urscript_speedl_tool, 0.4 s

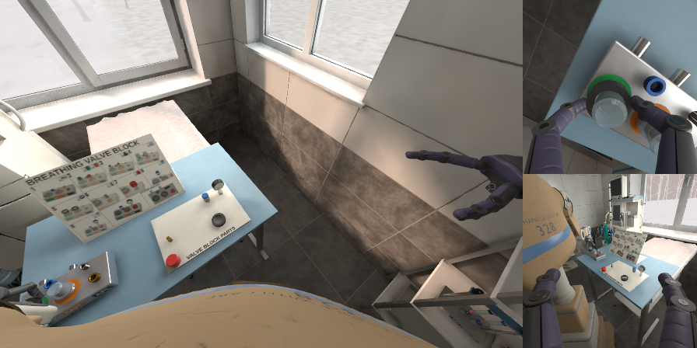R 322 259 192, -98 19 6, 8 12 99, 126, tips 0 -74 146, 0 74 147. L -698 653 7, 0 100 0, 33 0 94, 52, tips 0 33 146, 0 -35 147. Base. Camera 729, 0 78 62, 100 0 0

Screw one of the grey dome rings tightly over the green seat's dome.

speedl(in_tool([0.000, -0.001, 0.000, 0.00, 0.00, 0.00]), a=5) # right
rq_move(0) # right
set_thumb([0.000, 0.000, 0.000]) # right
set_index([0.000, 0.000, 0.000]) # right
speedl(in_tool([-0.001, 0.000, 0.001, 0.00, 0.00, 2.08]), a=5) # left
rq_move(180) # left
set_thumb([0.000, 0.000, 0.000]) # left
set_index([0.000, 0.000, 0.000]) # left
set_base([0.000, 0.000, 0.000])
